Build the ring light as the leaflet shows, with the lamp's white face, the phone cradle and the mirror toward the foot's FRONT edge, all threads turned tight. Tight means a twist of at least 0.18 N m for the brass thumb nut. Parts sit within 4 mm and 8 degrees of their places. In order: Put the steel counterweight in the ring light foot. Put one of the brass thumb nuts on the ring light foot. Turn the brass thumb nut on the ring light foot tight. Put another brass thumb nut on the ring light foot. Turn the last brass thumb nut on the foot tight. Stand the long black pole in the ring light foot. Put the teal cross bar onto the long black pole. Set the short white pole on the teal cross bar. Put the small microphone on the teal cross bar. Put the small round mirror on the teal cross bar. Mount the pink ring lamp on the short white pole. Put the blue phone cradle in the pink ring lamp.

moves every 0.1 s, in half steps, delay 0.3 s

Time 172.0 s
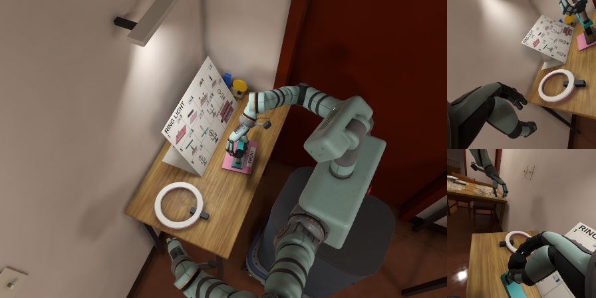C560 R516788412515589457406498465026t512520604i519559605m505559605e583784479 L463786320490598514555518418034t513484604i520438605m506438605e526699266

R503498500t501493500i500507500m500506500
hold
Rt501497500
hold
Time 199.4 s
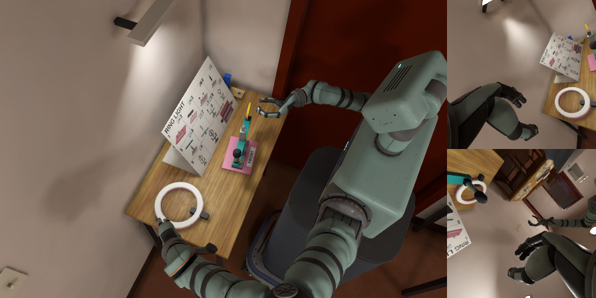C560 R533742433403500526474501403024t513521605i520558606m506557605e650762447 L463739320490598514555518418044t513489604i520433605m505432605e525652264

hold
hold
L501496502
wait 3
R503502500 L501500502
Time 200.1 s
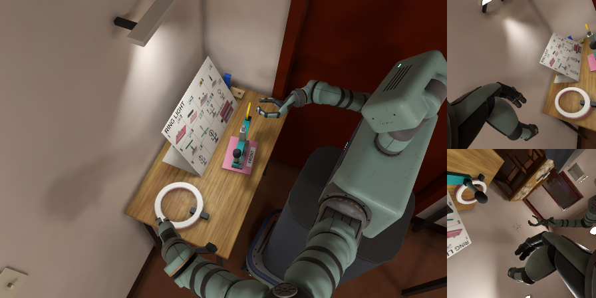C560 R533742433403500526474501403024t513521605i520558606m506557605e650762447 L463738320490598514555518418044t513489604i520433605m505432605e525652264

R503512500e505492535 L500512500e498512501
R501524502e506488563 L502526499e500526503
R501538502499500498500e503496563 L501538502e498538504
R501548502e500496557 L500546503e496544501
R501548502e499504545 L501546502e496546501
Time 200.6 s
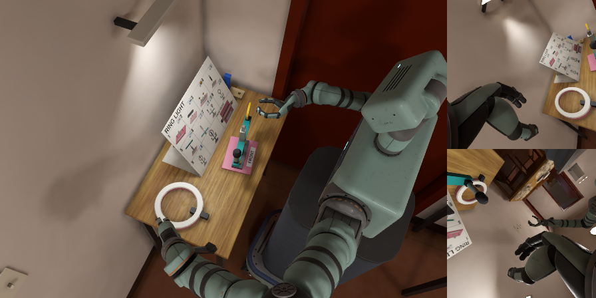C560 R533743433404500526474501404024t513521605i520558606m506557605e650760450 L463740320490598514554518418044t513489604i520433605m505432605e525654264

R501538502e496518529 L501538502e500540503
R502538499e497526521 L500538500e498538504
R502538499e496528517 L502538499e498538504
R503536500e497528515 L503534500e500536503
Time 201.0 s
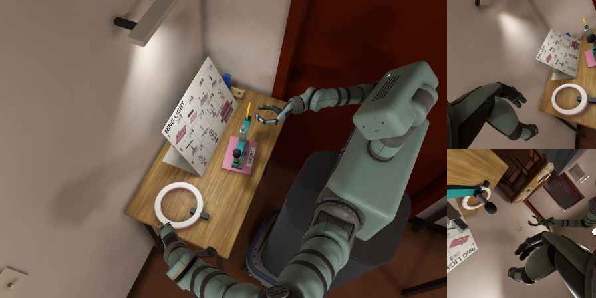C560 R533753433404501526474501404024t513521605i520558606m506557605e651760462 L463749320490598514555517418044t513489604i520433605m505432605e524663264

R503534500e497530513 L503532500e501534504
R501534502e496532511 L503534500e499534506
R501536502e496532511 L503536500e498536504
R502536499e496532511 L503536500e498536504
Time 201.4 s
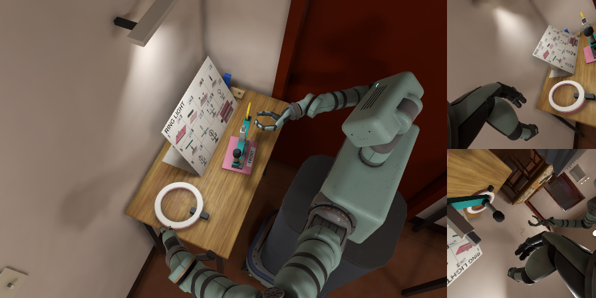C560 R533763433404501526474501404024t513521605i520558606m506557605e650766466 L463760320490598514555517418044t513489604i520433605m505432605e523672265

R502530499e496532511 L503530500e502532506
R503518500e496528514 L502518499e507522512
R504504499e496512511 Le506508511
hold
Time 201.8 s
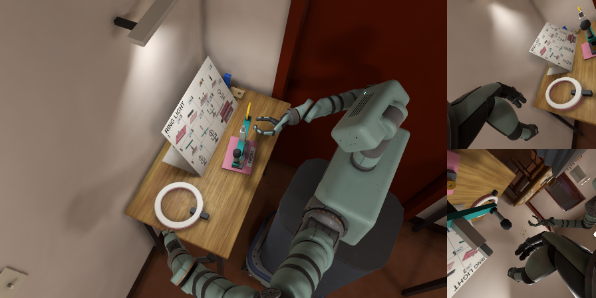C560 R533772434404501526474500404024t513521605i520558606m506557605e649773468 L463768320490598514555517418044t513489604i520433605m505432605e523680266

L504496499
hold
hold
hold
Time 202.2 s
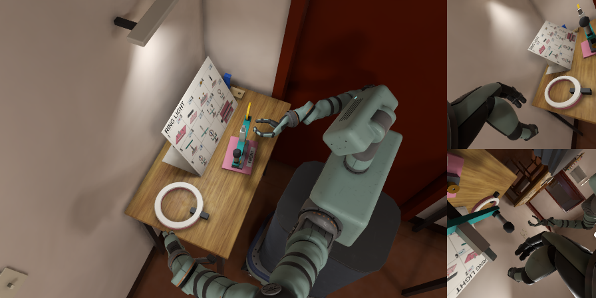C560 R533774433404501526474501404024t513521605i520558606m506557605e649777471 L462771320490598514555517418044t513489604i520433605m505432605e525682268

L500502500501500502500
L492510499501500504500
L483522498502498506500
L473540496502496509500
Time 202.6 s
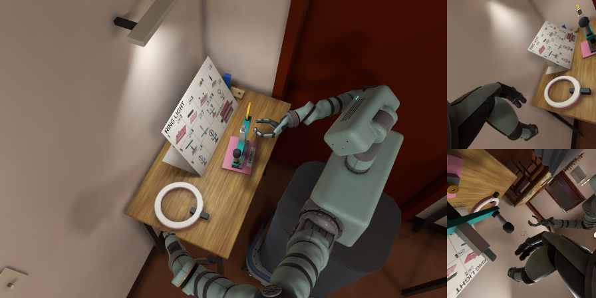C560 R533774433404501526474501404024t513521605i520558606m506557605e649777470 L463771320490598514555518418044t513489604i520433605m505432605e524682268

L468558496500494510500e468576464
L469578500499494508500e464594463
L471594506496494508500
L471600519492494506500
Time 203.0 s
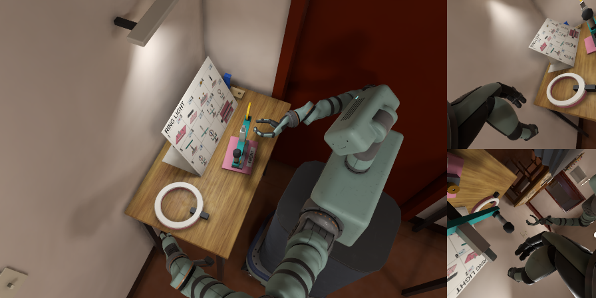C560 R533774433404501526474501404024t513521605i520558606m506557605e649777470 L459776320485598516555521419044t513489604i520433605m505432605e521690262

L468596534487498506500e463644489
L470588551481504503500e467648504
L484582565479510494500e471646521
L503574578483518488500e474638540
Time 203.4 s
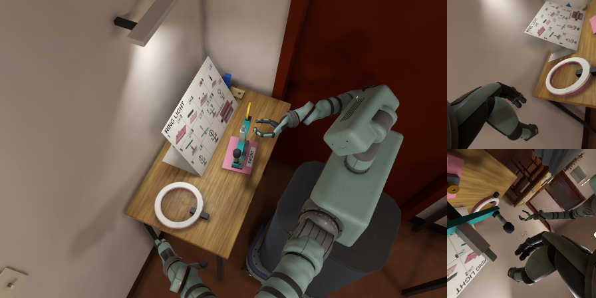C560 R533774433404501526474501404024t513521605i520558606m506557605e649777470 L452797321480597512557522421044t513489604i520433605m505432605e513714255

L523566587486528483500e479628553
L537550589490534482500e485610560
L543536586496536483500e490590560
L543524574500534487500e494570555
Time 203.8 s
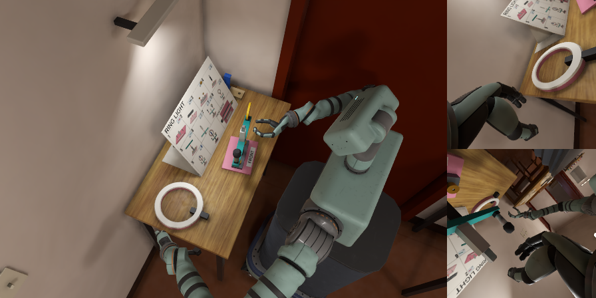C560 R533774433404501526474501404024t513521605i520558606m506557605e649777470 L448816334484599501551509415044t513489604i520433605m505432605e506746260

L536514556502528490500e496548542
L525506536502518493500e497528528
L513500515e499512514
L504498502500502500500
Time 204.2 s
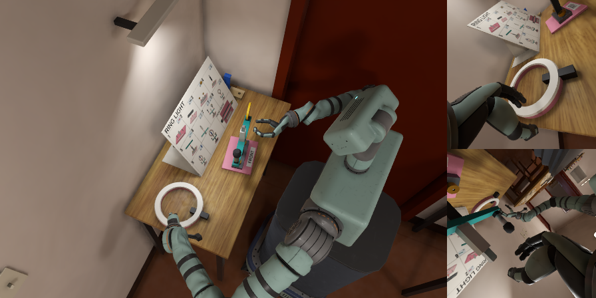C560 R533774433404501526474501404024t513521605i520558606m506557605e649777470 L457825353497600499528500404044t513489604i520433605m505432605e504766272

L502498499
hold
hold
hold
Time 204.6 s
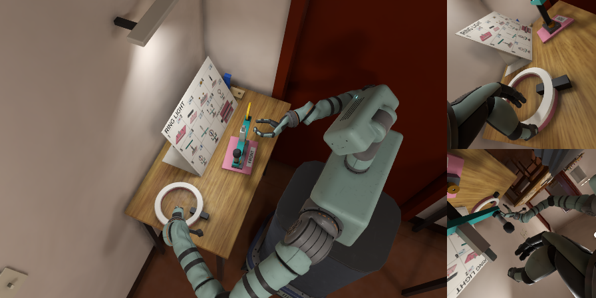C560 R533774433404501526474501404024t513521605i520558606m506557605e649777470 L460827358500600500520500402044t513489604i520433605m505432605e503769276

hold
L500498497
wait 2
L502516499
L500534497502498499500
L500534497
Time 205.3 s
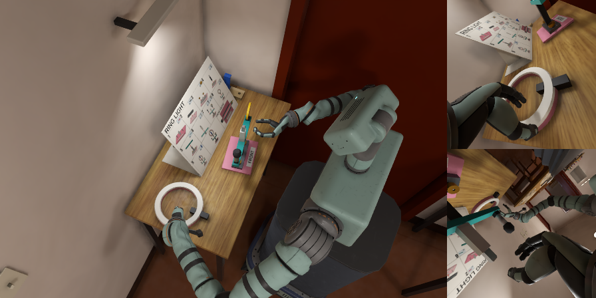C560 R533774433404501526474501404024t513521605i520558606m506557605e649777470 L460827357500600500520500402044t513489604i520433605m505432605e503769276

L502528499
L503526500
L503524500
L502514499
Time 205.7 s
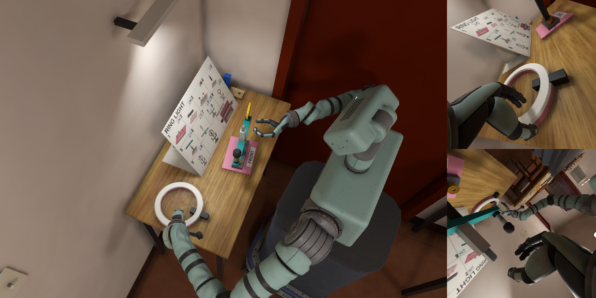C560 R533774433404501526474501404024t513521605i520558606m506557605e649777470 L459833357501600500520500402044t513489604i520433605m505432605e505772277

hold
hold
hold
Lt500494500i500505500m500505500
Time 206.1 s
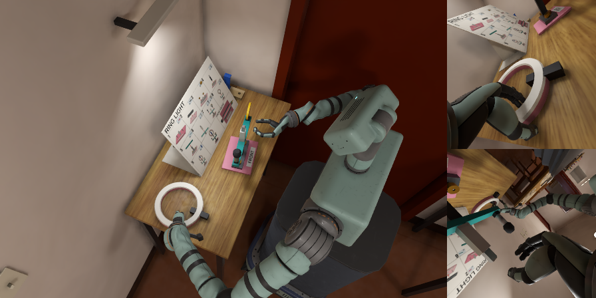C560 R533774433404501526474501404024t513521605i520558606m506557605e649777470 L460838357501600500520500402044t513489604i520433605m505432605e506775279

hold
Li500505500m500505500
Lt500496500i500506500m500505500
Lt500496500i500506500m500505500
Li500506500m500505500
